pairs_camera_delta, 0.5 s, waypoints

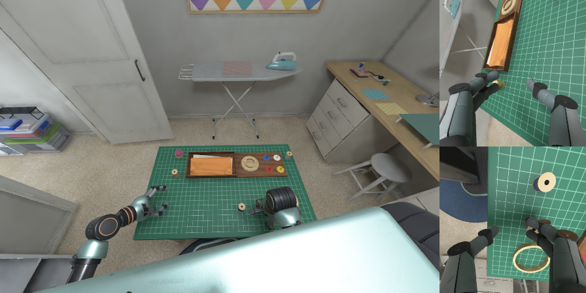R 195 309 656, 0 60 80, -21 -78 59, 46, tips 0 -32 146, 12 31 147, -12 31 147. L -243 222 650, 47 -10 88, 16 99 3, 46, tips 0 32 146, 12 -31 147, -12 -31 147. Base. Head -12 53. Camera 1587, 0 -60 -80

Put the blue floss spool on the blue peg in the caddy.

R: position x=-3 y=-2 z=+2 rotation rx=-0.1 ry=+0.1 rz=-0.1 grip=-1 thumb thumb_x=+0 thumb_y=+0 thumb_z=+0 index index_x=+0 index_y=+0 index_z=+0 middle middle_x=+0 middle_y=+0 middle_z=+0 | L: position x=-3 y=-1 z=+3 rotation rx=-0.1 ry=+0.1 rz=-0.1 grip=+1 thumb thumb_x=+0 thumb_y=+1 thumb_z=+0 index index_x=+0 index_y=-1 index_z=+0 middle middle_x=+0 middle_y=+0 middle_z=+0 | base forward=+34 left=+31 turn_left=+9.1 | head pan=+0.2 tilt=+0.0
